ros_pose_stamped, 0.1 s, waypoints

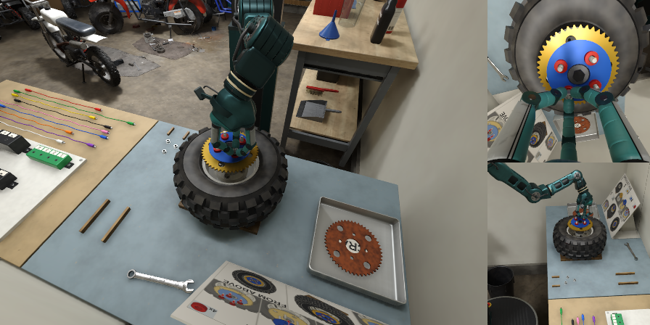R 594 78 219, 0 0 -100, -61 79 1, 7, tips 0 -12 152, 10 6 152, -10 6 152. Base. Camera 954 175 615, -63 -13 -77, -22 98 1
pose: {position: {x: 0.5940, y: 0.0779, z: 0.2193}, orientation: {x: 0.324, y: -0.946, z: -0.002, w: 0.002}}
gripper: {position: 0.0075}
thumb: {thumb_x: 0.0000, thumb_y: -0.0120, thumb_z: 0.1519}
index: {index_x: 0.0104, index_y: 0.0060, index_z: 0.1520}
middle: {middle_x: -0.0104, middle_y: 0.0060, middle_z: 0.1521}
base: {forward: 0.0000, left: 0.0000, turn_left: 0.000}

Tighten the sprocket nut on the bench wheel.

pose: {position: {x: 0.5946, y: 0.0784, z: 0.2206}, orientation: {x: -0.102, y: -0.995, z: -0.001, w: 0.001}}
gripper: {position: 0.0067}
thumb: {thumb_x: 0.0000, thumb_y: 0.0070, thumb_z: 0.1409}
index: {index_x: -0.0116, index_y: -0.0070, index_z: 0.1360}
middle: {middle_x: 0.0136, middle_y: -0.0080, middle_z: 0.1351}
base: {forward: -0.0010, left: 0.0000, turn_left: 0.000}
